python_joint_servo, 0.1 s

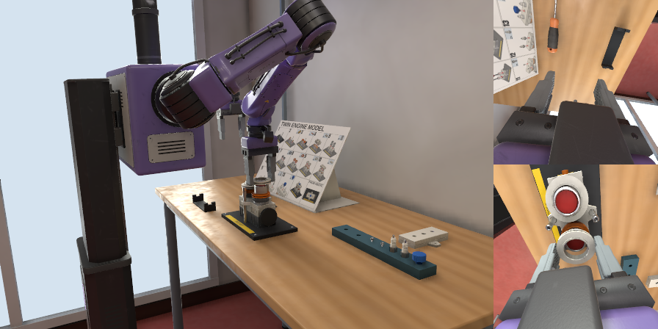R joints 125 23 55 129 -56 -66 20, 332 -54 148, 0 0 -100, 100 -2 0, 58. L joints 120 73 69 130 -42 -111 1, 385 257 241, 0 0 -100, -100 2 0, 66. Torso joints 795. Base. Camera -201 -1069 416, 43 88 -19, 90 -44 -4
right.servo_j([2.183, 0.401, 0.959, 2.245, -0.971, -1.154, 0.342])
right.gripper.move(0.058)
left.servo_j([2.099, 1.277, 1.211, 2.270, -0.735, -1.942, 0.012])
left.gripper.move(0.066)
torso.move(0.795)
base.move(0.000, 0.000, 0.000)

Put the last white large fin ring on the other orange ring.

right.servo_j([2.179, 0.397, 0.955, 2.244, -0.980, -1.148, 0.347])
right.gripper.move(0.048)
